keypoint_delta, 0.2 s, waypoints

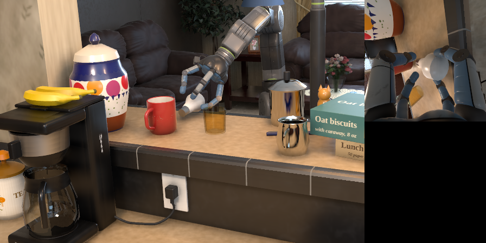R 8 400 1630, -64 68 -35, 76 62 -20, 61, tips 0 -36 144, 40 -6 145, -6 41 145, -32 0 144. Camera 456, -2 28 96, 100 6 0

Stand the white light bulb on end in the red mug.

R505472504512511496491493503t500500500i491505498m505490498r501500499
